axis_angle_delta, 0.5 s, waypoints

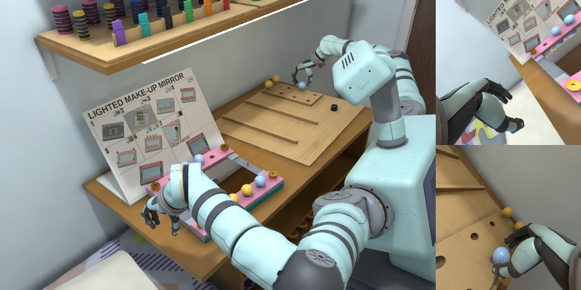R 629 -579 62, 1 0 -100, 100 8 1, 44, tips 13 11 105, 18 67 105, 3 68 106. L 467 425 137, 0 0 -100, -100 -8 1, 42, tips 12 -12 104, 18 -66 105, 3 -67 105. Base. Camera -12 802 754, 53 -64 -56, -79 -61 -5

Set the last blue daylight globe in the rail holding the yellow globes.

right position: -0.1 0.0 -0.3; rotation: -0.11 0.75 0.65 0.2; gripper: 2.5; thumb: 0.0 1.2 0.0; index: 0.0 -1.1 0.0; middle: 0.0 -1.2 0.0
left position: 0.0 0.0 0.0; gripper: 4.2; thumb: 0.0 -0.1 0.0; index: 0.0 0.0 0.0; middle: 0.0 0.0 0.0
base: 0.0 0.0 0.0
